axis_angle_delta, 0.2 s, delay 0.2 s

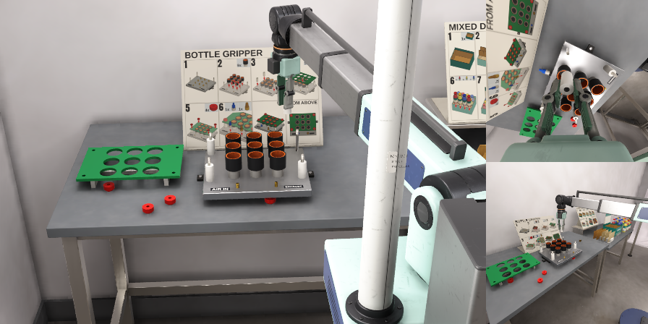R 825 229 200, 0 0 -100, -90 -43 0, 21. Camera -847 385 923, 88 -2 -48, -4 -100 -3

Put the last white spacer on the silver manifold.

position: 1.1 -2.8 -5.0; rotation: -0.03 -0.02 -1.00 11.2; gripper: 1.0
